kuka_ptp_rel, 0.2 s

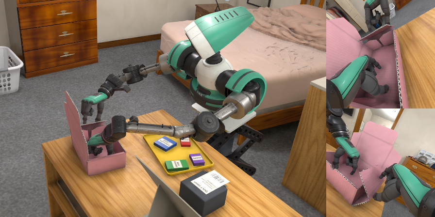R joints 65 45 -45 108 35 -48 46, 663 -99 894, 42 35 -84, 85 16 50, 33, tips 14 13 125, 16 77 127, 6 44 71, -10 40 64, -21 39 57. L joints 93 15 -55 43 88 -78 -52, 696 72 837, -2 -1 -100, -29 96 -1, 37, tips 15 -11 124, 15 -83 125, 6 -43 74, -10 -40 66, -22 -40 59. Torso joints 132. Base. Camera 1216 1120 1717, -53 -69 -49, -82 57 7

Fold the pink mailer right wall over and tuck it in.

R: PTP_REL {A1 3.05, A2 0.19, A3 -2.68, A4 -1.94, A5 7.10, A6 3.01, A7 -9.92}
R: GRIP(27.4)
R: SET_thumb({thumb_x -0.6, thumb_y -9.5, thumb_z -0.3})
R: SET_index({index_x -1.2, index_y 9.7, index_z -0.6})
R: SET_middle({middle_x 0.0, middle_y 0.1, middle_z 3.3})
R: SET_ring({ring_x 0.1, ring_y -0.1, ring_z 2.3})
R: SET_little({little_x -0.4, little_y 0.1, little_z 2.4})
L: GRIP(33.0)
